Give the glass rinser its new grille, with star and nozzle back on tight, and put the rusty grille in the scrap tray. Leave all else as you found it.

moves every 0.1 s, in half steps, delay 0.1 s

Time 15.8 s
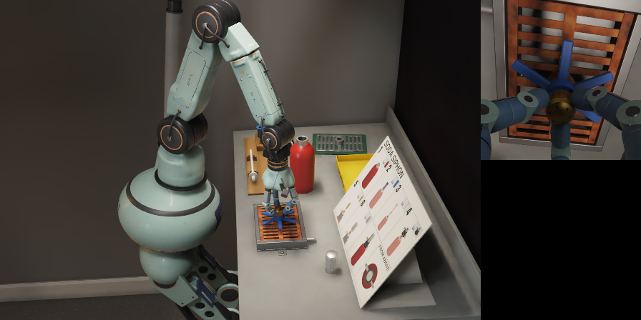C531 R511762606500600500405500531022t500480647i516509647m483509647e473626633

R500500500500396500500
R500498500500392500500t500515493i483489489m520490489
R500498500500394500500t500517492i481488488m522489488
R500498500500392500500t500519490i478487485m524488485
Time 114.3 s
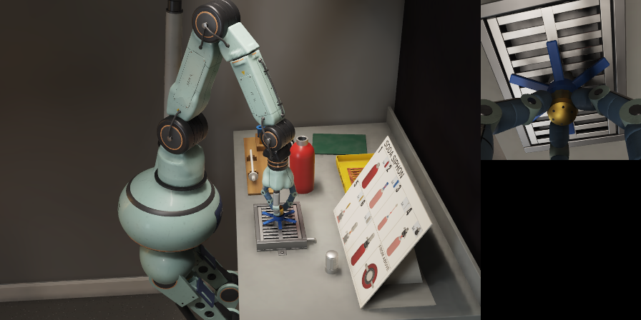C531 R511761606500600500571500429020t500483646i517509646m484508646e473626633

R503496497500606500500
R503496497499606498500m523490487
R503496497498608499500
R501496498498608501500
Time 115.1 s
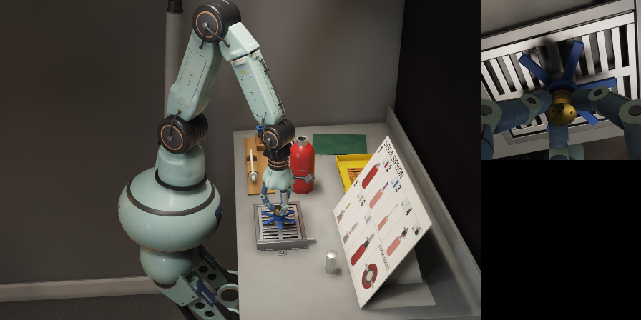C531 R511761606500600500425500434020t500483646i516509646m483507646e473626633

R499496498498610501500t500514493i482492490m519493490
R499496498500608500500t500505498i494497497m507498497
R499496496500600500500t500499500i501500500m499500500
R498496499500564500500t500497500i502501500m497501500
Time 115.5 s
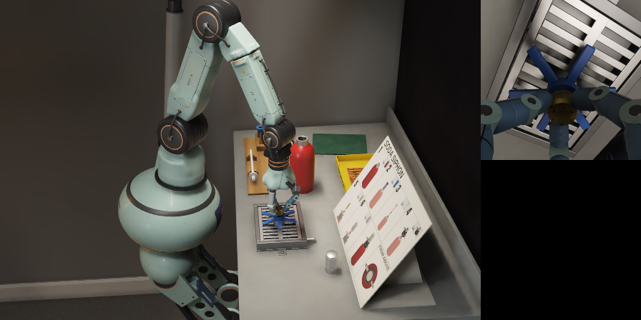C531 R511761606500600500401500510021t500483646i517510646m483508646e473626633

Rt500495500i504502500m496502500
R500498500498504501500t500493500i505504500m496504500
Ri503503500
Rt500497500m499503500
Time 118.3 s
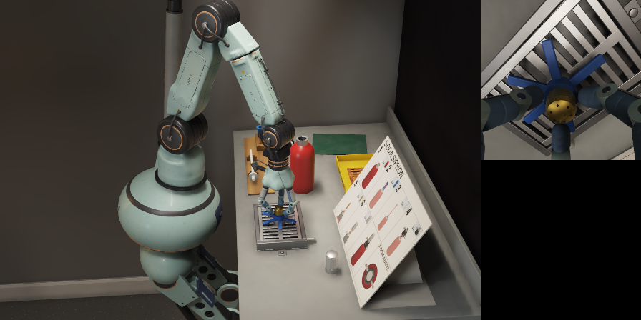C531 R511761606500600500591500541035t500474646i522513646m478513646e473626633

R500500500501392502500
R500500500500392500500
R500500500499392498500
R500500500500392500500
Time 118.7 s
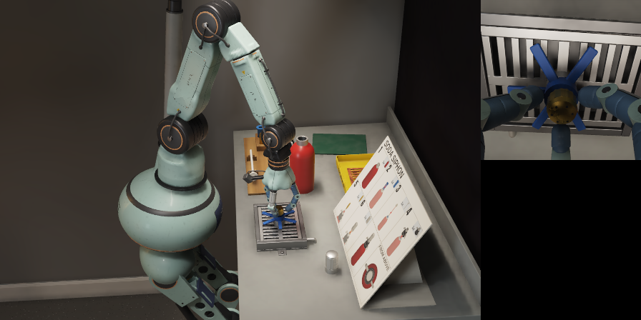C531 R511761606500600500533500595035t500474646i522513646m478513646e473626633

R500500500500392500500t500505500i497498500m504498500
R500500500500390500500
R500500500500400500500i497498500m504498500
R500500500500436500500t500505500i497498500m504497500
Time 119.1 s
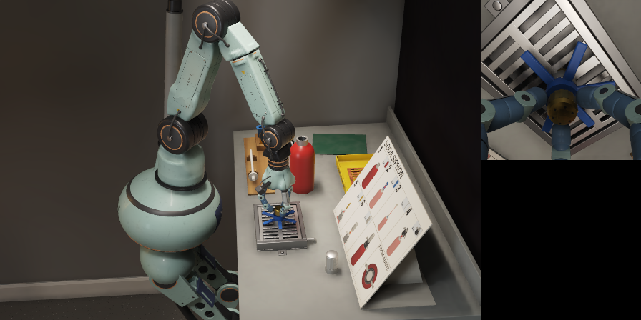C531 R511761606500600500453500588029t500478646i520512646m481511646e473626633

R500500500500480500500i497498500m504497500
Rt500504500i496498500m500499500
R500500500500500500500t500503499i496498499m505498498
R500500500500508500500t500510495i487492493m514492492
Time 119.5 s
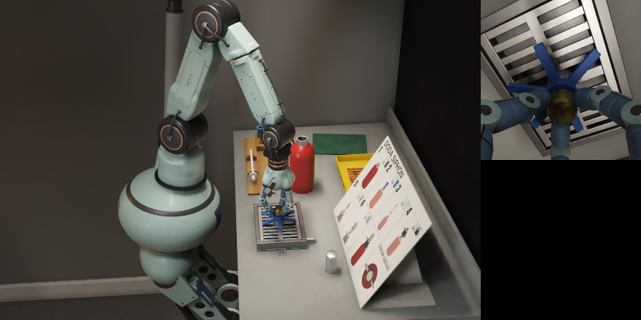C531 R511761606500600500438500578024t500481647i518511647m482510647e473626633

R500500500500546500500t500513493i483490490m519490490
R500500500500586500500
R500498500500604500500m516490491
R500498500500610500500t500513494i482492490m517489490
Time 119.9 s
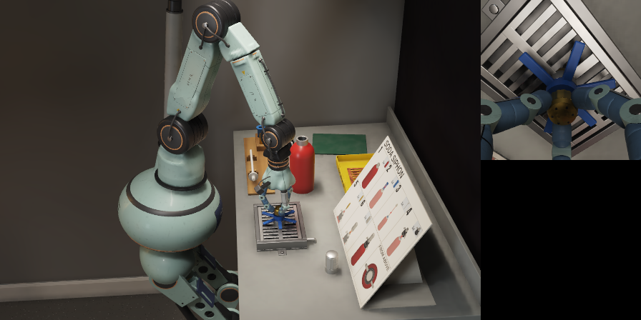C531 R511761606500600500477500597021t500483646i518509646m484510646e473626633

R500498500500610500500t500515493i479491489m518487489
R500498500500610500500t500517492i477490487m520486487
R500498500500608500500t500517491i476490486m521486486
R500498500500606500500
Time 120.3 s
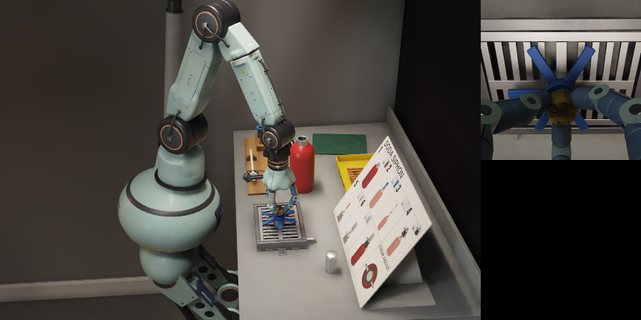C531 R511761606500600500556500583021t500483646i518508646m484510646e473626633

R502498501500610500500m521486486
R502498499500610500500
R502498499500608500500
R502498499500608500500
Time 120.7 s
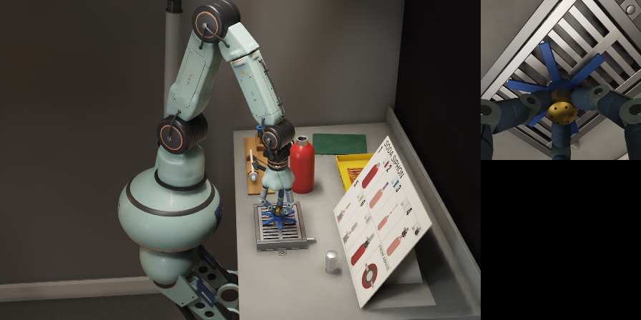C531 R511761606500600500599500515020t500483646i517509646m485509646e473626633

R502498499500610500500
R502498499498610501500
R502496499498610501500t500518490i476491486m521486486
R502496499499606498500
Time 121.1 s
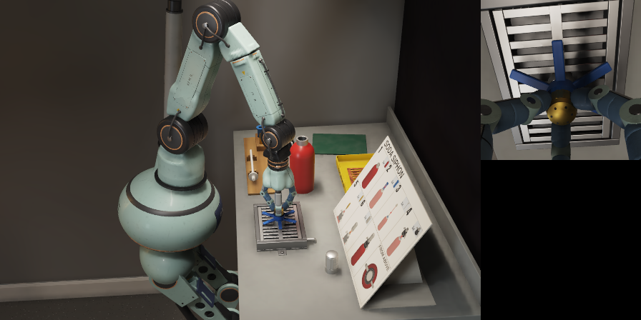C531 R511761606499600500578501438020t500482646i517508646m484509646e473626633

R501498498499608498500
R501496498500610500500
R501496498500608500500
R501496498498608501500
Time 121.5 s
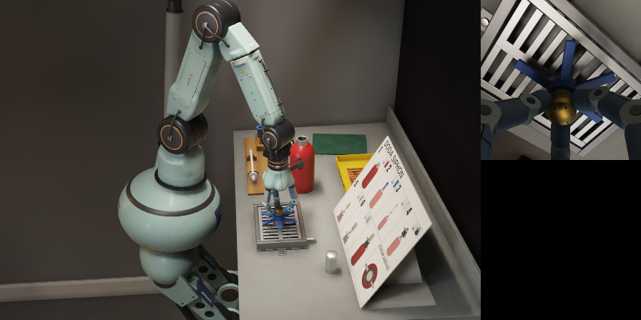C531 R511761606500600501507501400020t500482646i516509645m484509646e473626633

R501496498498608501500
R501496498500608500500
R501496498500608500500
R499496498500610500500
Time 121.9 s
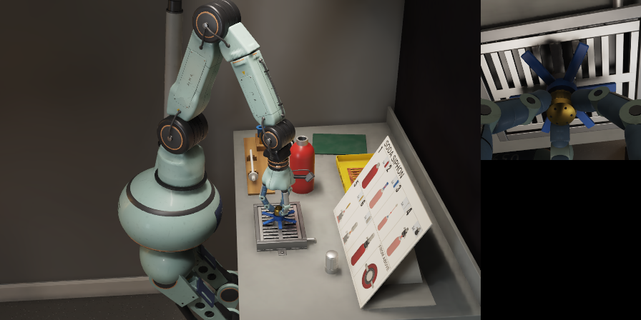C531 R511761606500600500440500420020t500482646i516509645m484508646e473626633

R499496498498610501500
R499496498498608501500t500514493i483492491m517490490
R499496498500608500500t500505498i494497497m506496497
R499496498500602500500t500499500i501500500m499500500
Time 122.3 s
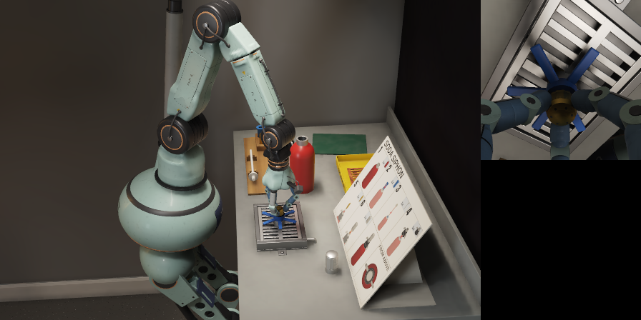C531 R511761606500600500400500501021t500482646i516510646m483509646e473626633

R500496500500564500500t500497500i503501500m498501500
R500498500t500495500i504502500m496502500
Rt500494500i505503500m496503500
Ri503502501
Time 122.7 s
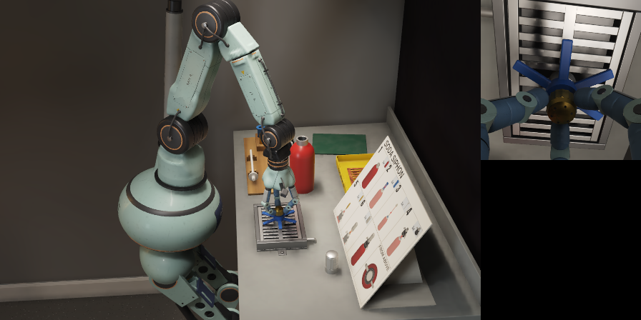C531 R511761606500600500408500538029t500478646i519511646m480511646e473626633

hold
hold
R500502500500492500500
R500502500500454500500
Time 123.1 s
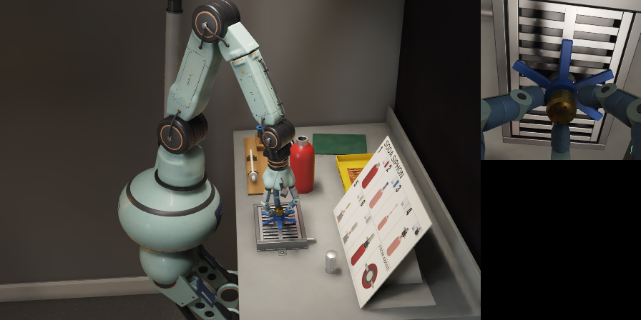C531 R511761606500600500407500537035t500475646i522513647m477513647e473626633

R500500500500414500500
R500500500500398500500
R500500500500392500500
R500500500500392500500
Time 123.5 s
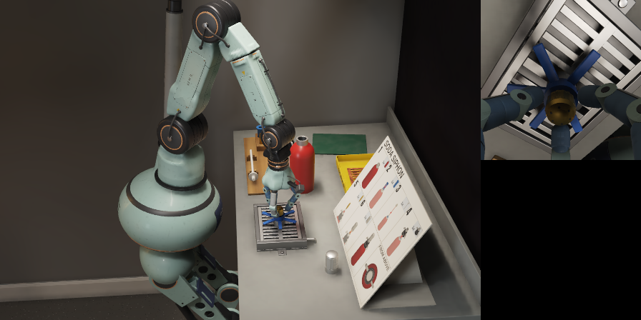C531 R511761606500600500401500485035t500474646i522513647m477513647e473626633

R500500500500394500500
R500500500500392500500
R500500500502392499500
R500500500502392499500
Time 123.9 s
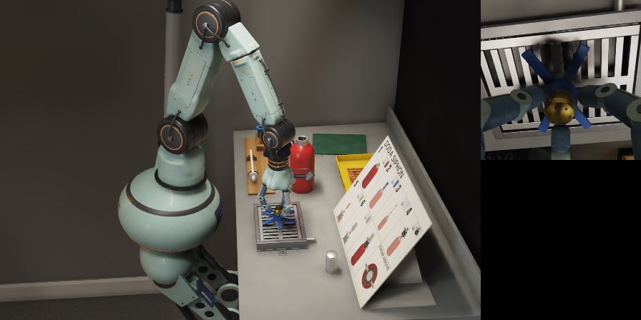C531 R511761606500600500452500412035t500474646i522513647m477513647e473626633

R500500500500392500500
R500500500500394500500
R500500500500390500500
R500500500500390500500
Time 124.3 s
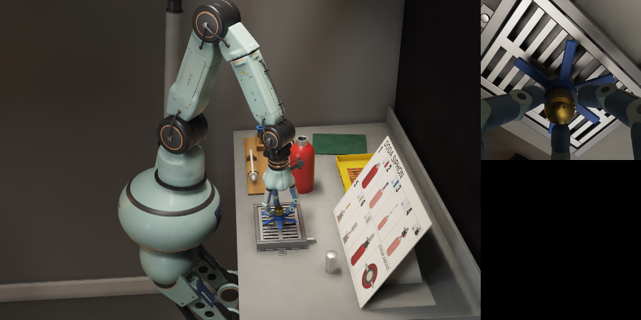C531 R511761606500600500532500405035t500474646i522513647m477513647e473626633

R500500500500392500500
R500500500502394499500
R500500500502392499500
R500500500500392500500
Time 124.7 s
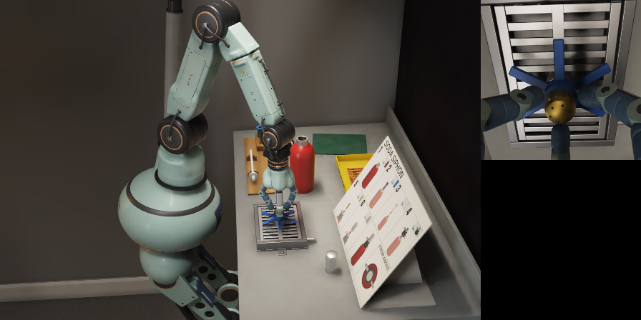C531 R511761606500600500591500459035t500474646i522513647m477513647e473626633

R500500500500392500500
R500500500500390500500
R500500500500392500500
R500500500500394500500
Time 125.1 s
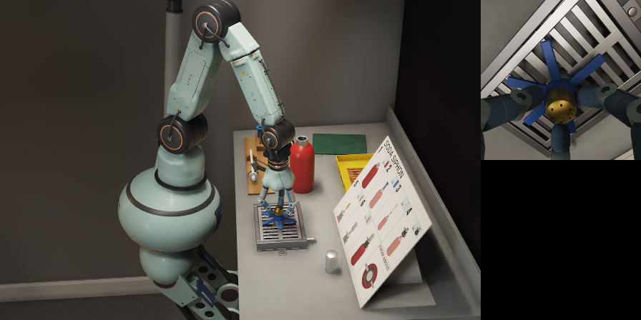C531 R511761606500600500592500539035t500474646i522513647m477513647e473626633

R500500500500392500500
R500500500500392500500
R500500500500392500500
R500500500500394500500
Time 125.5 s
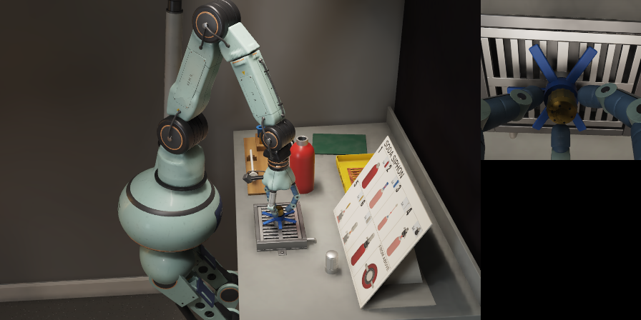C531 R511761606500600500534500594035t500474646i522513647m477513647e473626633

R500500500500394500500t500504500i495497500m505497500
R500500500500390500500
R500500500500400500500t500504501i495497500
R500500500500438500500t500504501i495497500m505497500
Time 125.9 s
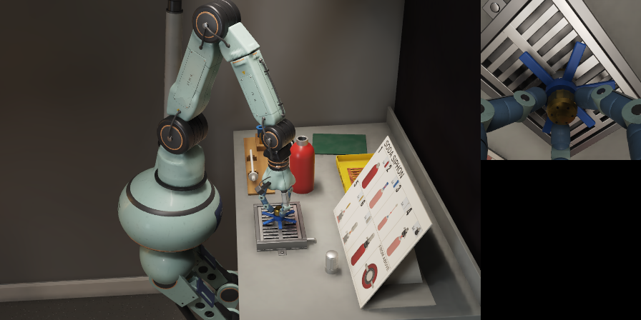C531 R511761606500600500456500590027t500478646i518511647m481511647e473626633

R500500500500478500500t500505500i499500500m505497500
Rt500506499m501500499
Rt500502499i497498498m503499498
R500500500500508500500t500508496i487492494m512494494
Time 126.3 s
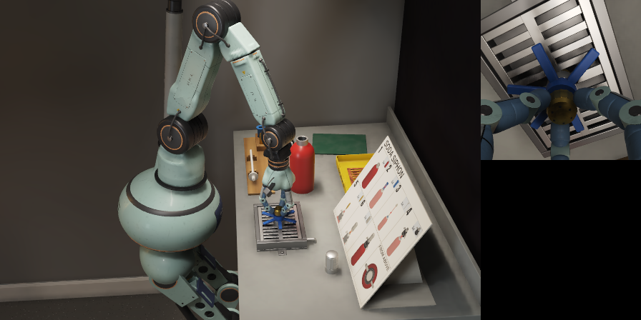C531 R511761606500600500440500580024t500482647i518511647m482510647e473626633

R500500500500546500500t500515492i479487487m521488488
R500500500500586500500t500514493i480488489m520489489
R500498500500604500500m518490490
R500498500500606500500t500515493i478489488m520488489
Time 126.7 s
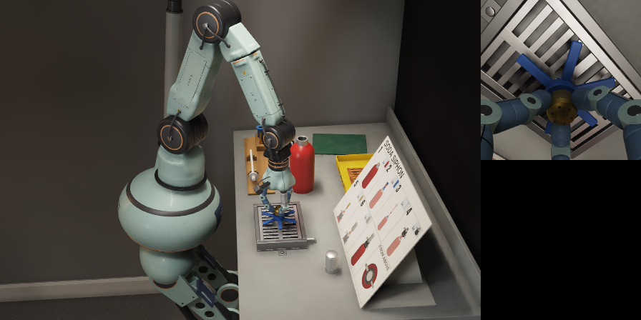C531 R511762606500600500479500598020t500483646i517509647m484509646e474626633

R500498500500608500500t500517492i476488486m522487487
R500498500498608501500t500519491i474487484m524486485
R500498500498608501500t500519490
R500498500500610500500
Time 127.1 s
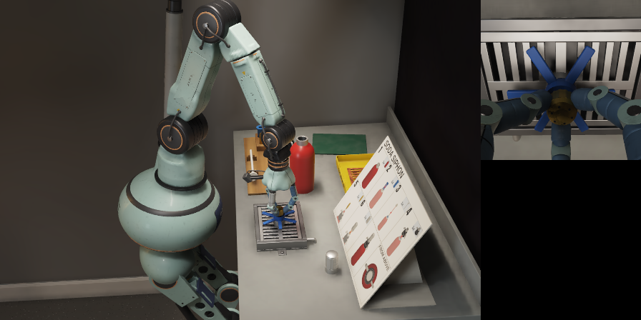C531 R511762606500600500558500582020t500483646i516509647m485509646e474626633

R500498500500608500500m523486485
R502498499500610500500
R502498499500606500500
R502496499500610500500
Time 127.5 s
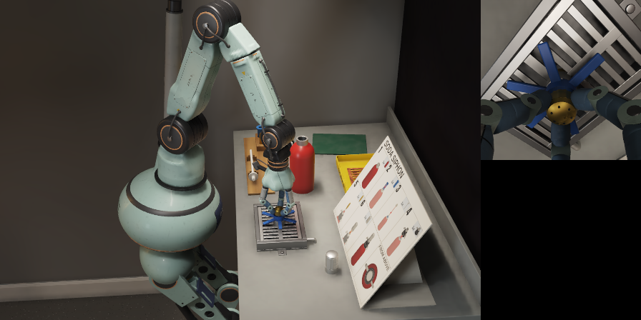C531 R511762606500600500599500514020t500483646i516509647m485509646e474626633

R502496499500608500500
R502498499498608501500
R502498499498608501500
R502496499499610498500
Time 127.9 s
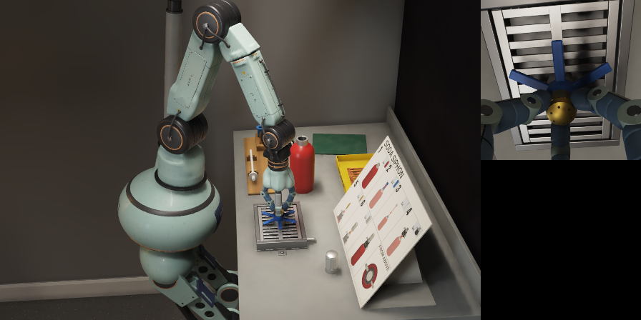C531 R511762606499600500577500436020t500483646i516509646m484509646e474626633

R501496498499606498500
R501496498500608500500
R501496498500606500500i474488484
R501496498500608500500
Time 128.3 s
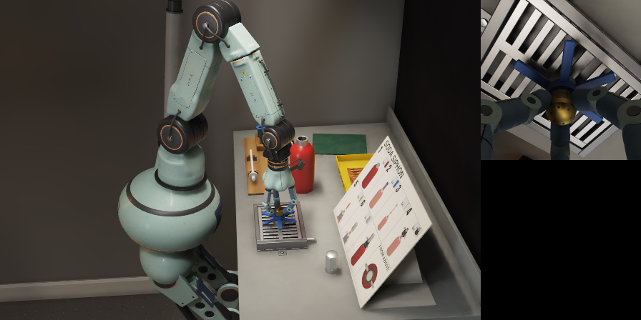C531 R511762606500600500507500400020t500482646i516509646m484508646e474626633

R501496498500610500500
R501496498498608501500
R501496498498606501500
R499496498500608500500
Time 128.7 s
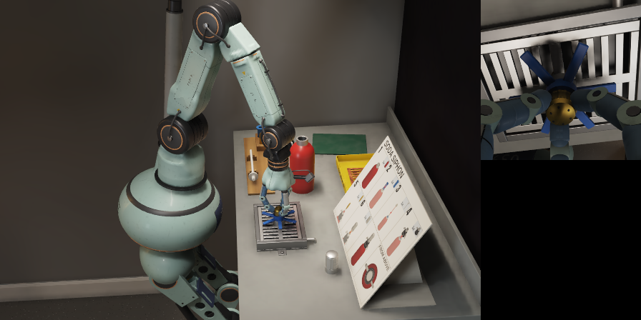C531 R511762606500600500431500427020t500482646i515509646m484508647e474626633

R499496498500608500500
R499496498500608500500t500515493i481491489m519490489
R499496498498608501500t500505498i493497497m507496497
R500496500498600501500t500499500i501500500m499500500
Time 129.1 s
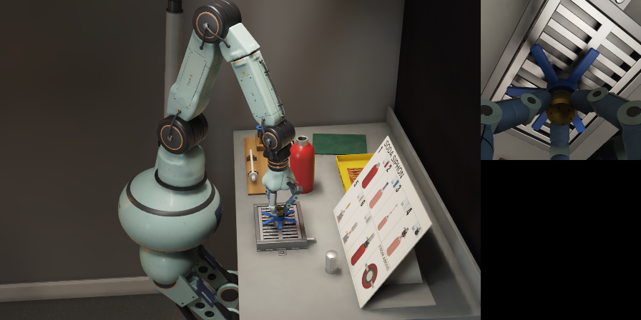C531 R511762606500600500400500500020t500482646i515510646m483508647e474626633

R500496500500562500500t500497500i503501500m498501500
R499498498500522500500t500495500i504502500m496502500
Rt500493499i506503499m495503499
Ri505503500m495504499
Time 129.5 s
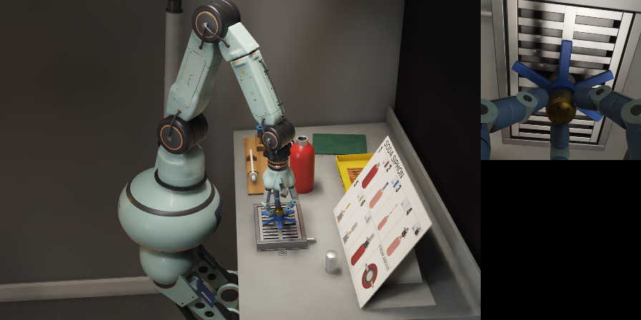C531 R511761606500600500408500538028t500478647i519511647m480510647e473626633

Rt500497500i503502500m498502500
hold
hold
R501502502500492500500m501500500
R501502502500456500500
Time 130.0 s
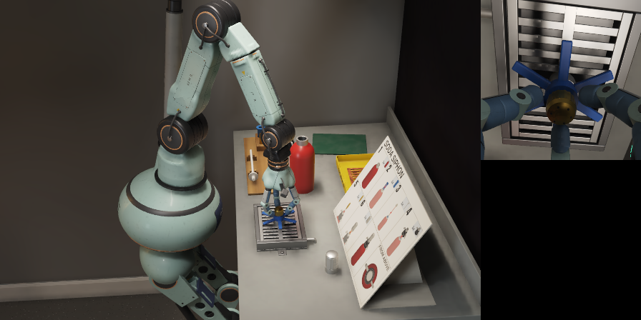C531 R511761606500600500407500538037t500474647i523513647m477513647e473626633

R500500500500418500500
R500500500500400500500
R500500500500398500500
R500500500502398499500
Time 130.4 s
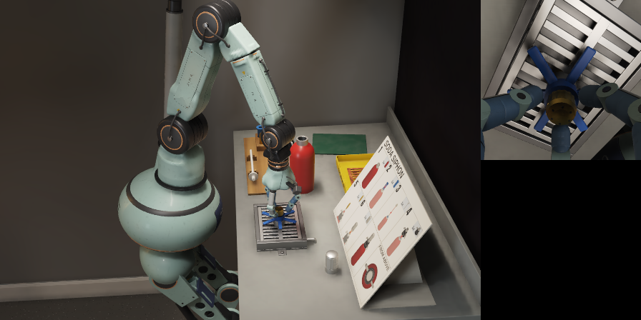C531 R511761606500600500401500486036t500474647i523513647m477513647e474626633

R500500500502396499500
R500500500500396500500
R500500500500396500500
R500500500500398500500
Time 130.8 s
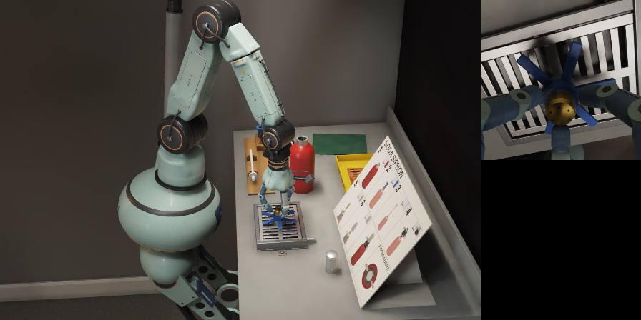C531 R511762606500600500440500420036t500474647i523513647m477513647e474626633

R499500498500398500500
R500500500500398500500
R500500500500398500500
R500500500502398499500
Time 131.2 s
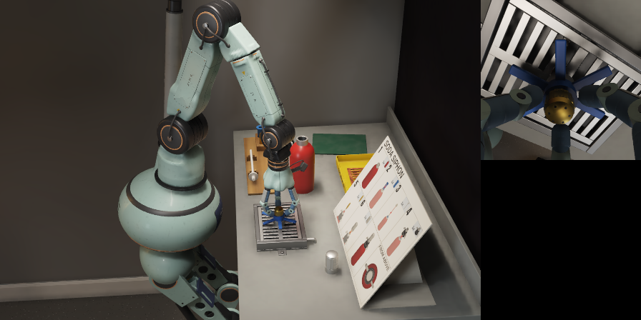C531 R511762606500600500514500401036t500474647i523513647m477513647e474626633

R500500500502396499500
R500500500500398500500
R500500500500396500500
R500500500500394500500
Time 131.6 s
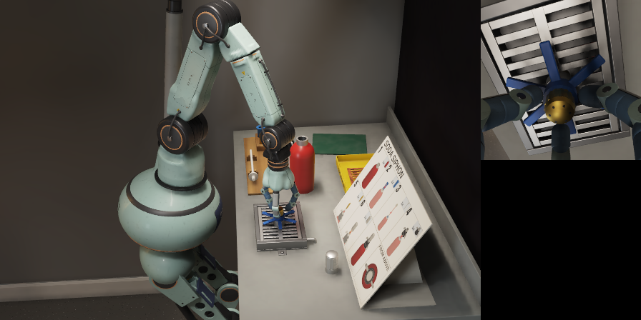C531 R511762606500600500579500439036t500474647i523513647m477513647e473626633

R500500500500396500500
R500500500500396500500
R500500500500396500500
R500500500500396500500
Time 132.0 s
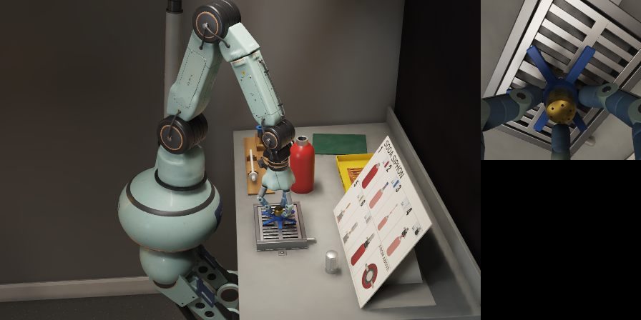C531 R511762606500600500599500514036t500474647i523513647m477513647e474626633

R500500500500396500500
R500500500500396500500
R500500500500398500500t500505500i496497500m505497500
R500500500500396500500
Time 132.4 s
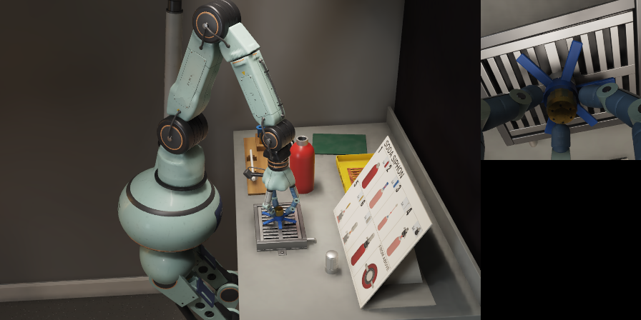C531 R511762606500600500561500580036t500474647i523513647m477513647e474626633

R500500500500402500500t500505500i496497500m505497500
R500500500500440500500t500505500i495498500m505497500
R500500500500478500500t500505500i495498500m505497500
Rt500505500i499500500m501500500
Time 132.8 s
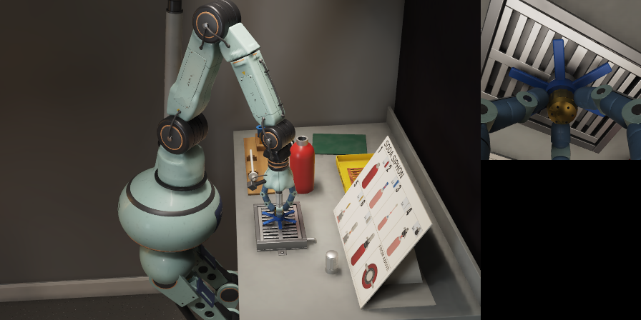C531 R511762606500600500502500600026t500479647i519511647m482510647e474626633

Rt500504498i495496497m507497497
R500500500500508500500t500510495i485491492m516491491
R500500500500544500500t500517491i477486486m524486485
R500500500500582500500t500518490i475486484m525486483
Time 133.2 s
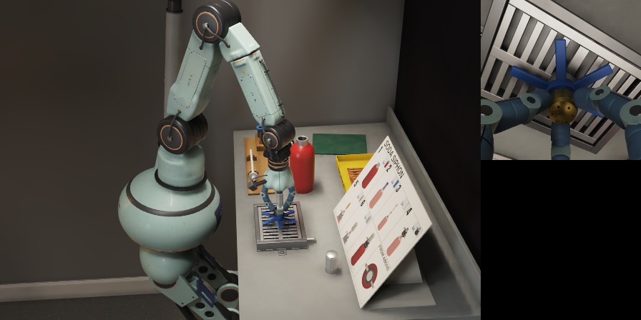C531 R511762606500600500500500600022t500482647i518510647m483509647e474626633

R500498500500600500500t500518490m524486484
R500498500500602500500
R500498500500604500500i475488485
R500498500500602500500
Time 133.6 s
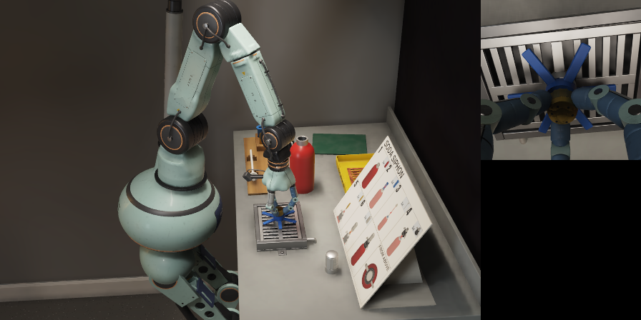C531 R511762606500600500564500576020t500483646i517509646m485508646e474626633

R500498500500606500500
R501498502500606500500
R502498501500602500500
R502498499500604500500
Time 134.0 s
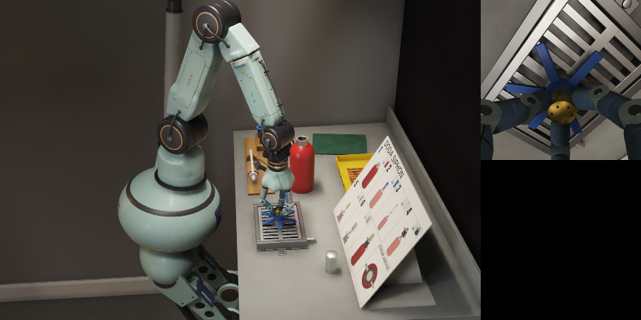C531 R511762606500600500600500509020t500482646i517509646m484508646e474626633

R502496499500602500500
R502496499500604500500
R502498499500604500500
R502498499500602500500
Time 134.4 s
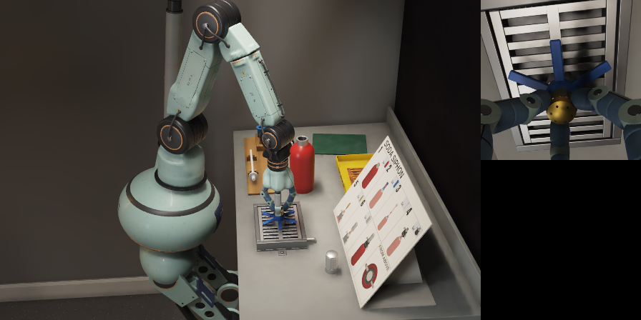C531 R511762606500600500577500436020t500482646i517509646m484508646e474626633

R502496499500602500500
R502496499500604500500
R502498499500604500500
R502496499500604500500
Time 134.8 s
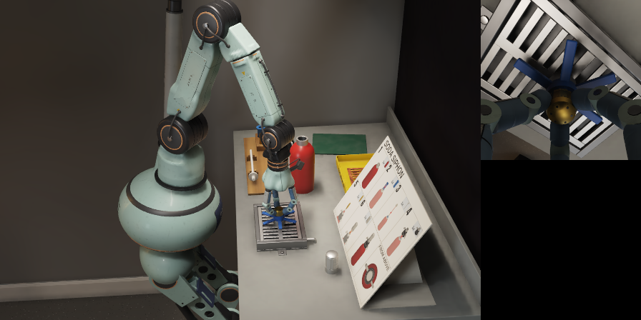C531 R511762606500600500519500402020t500482646i517509646m484508646e474626633

R503496497500602500500
R503496497498604501500
R501496498498604501500
R501496498499596498500
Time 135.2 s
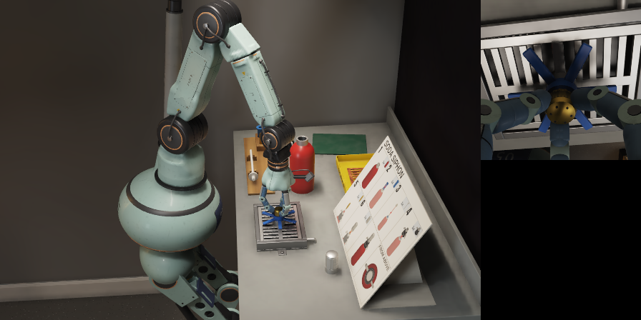C531 R511762606500600500436500423020t500482646i516509646m484508646e474626633

R501496498499558498500t500519490i476489485m524488485
R501496498500522500500
hold
Ri474491485
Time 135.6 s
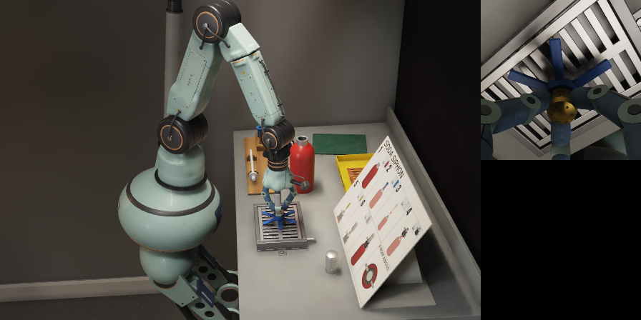C531 R511762606500600500408500460020t500482646i517508646m485509646e474626633

R501496496498504501500t500522487i470488481m527484481
R501496496498528501500t500527483i465485474m532481474
R501496496499552498500i464485473m533480473
R499496496499564498500t500527483m534481473
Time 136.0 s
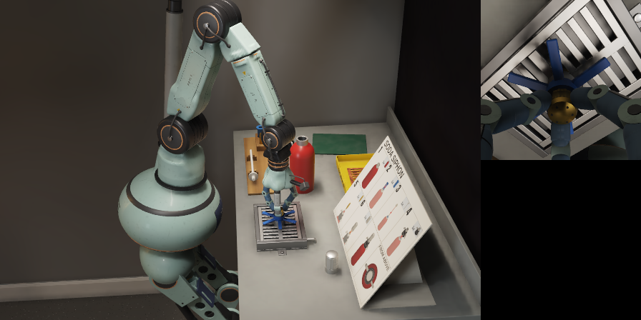C531 R511762606500600500405500468020t500483646i517508646m485509646e474626633

R499496496500560500500m533479473
R499496498500538500500
R499496496500514500500i462490473m531476473
hold
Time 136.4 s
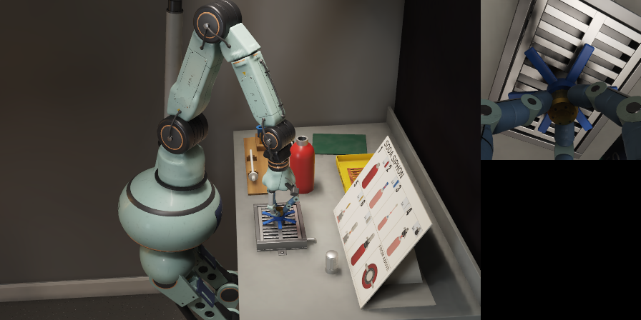C531 R511762606500600500400500507019t500484645i519505646m487512646e474626633

Ri460492473m530474473
Rt500520489i468490480m524479481
Rt500507497i488497496m509492496
Rt500499500i501500500m500501500
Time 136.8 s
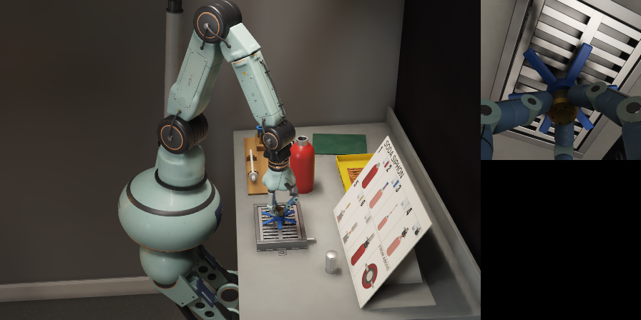C531 R511762606500600500400500509020t500483645i518505646m486511646e474626633

Rt500497500i503502500m498502500
R499496498t500496499i504503499m497502499
Rt500483500i514511500m484507499
Rt500476500i517514500m475511498
